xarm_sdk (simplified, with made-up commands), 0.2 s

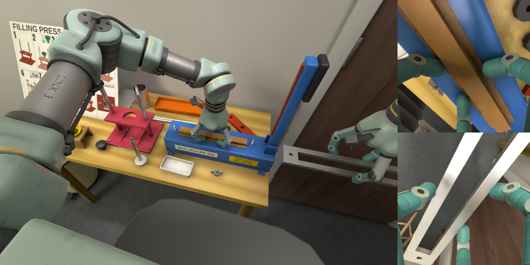R 442 -259 1070, 0 0 -100, 100 5 0, 68, tips 0 -44 147, 36 20 146, -36 20 146. L 514 101 939, 0 1 -100, 100 5 0, 48, tips 0 32 133, 28 -16 133, -28 -16 133. Base. Head 17 50. Camera 101 21 1475, 61 19 -77, 29 -96 0
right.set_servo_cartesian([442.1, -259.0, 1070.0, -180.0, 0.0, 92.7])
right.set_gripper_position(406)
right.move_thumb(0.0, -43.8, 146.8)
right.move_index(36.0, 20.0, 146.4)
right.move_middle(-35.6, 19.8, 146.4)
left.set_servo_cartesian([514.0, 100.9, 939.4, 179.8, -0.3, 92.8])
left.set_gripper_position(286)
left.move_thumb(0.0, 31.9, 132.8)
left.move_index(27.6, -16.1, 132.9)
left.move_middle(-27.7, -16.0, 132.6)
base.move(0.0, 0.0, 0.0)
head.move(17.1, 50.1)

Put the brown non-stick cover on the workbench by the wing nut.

right.set_servo_cartesian([442.0, -258.8, 1070.6, -179.9, 0.0, 92.7])
right.set_gripper_position(313)
right.move_thumb(0.0, -34.5, 144.3)
right.move_index(29.9, 13.0, 145.1)
right.move_middle(-30.0, 12.8, 145.1)
left.set_servo_cartesian([514.1, 100.6, 939.1, 179.8, -0.3, 92.8])
left.set_gripper_position(236)
left.move_thumb(0.0, 27.9, 132.8)
left.move_index(23.6, -14.1, 132.9)
left.move_middle(-23.7, -14.0, 132.6)
head.move(17.0, 50.0)
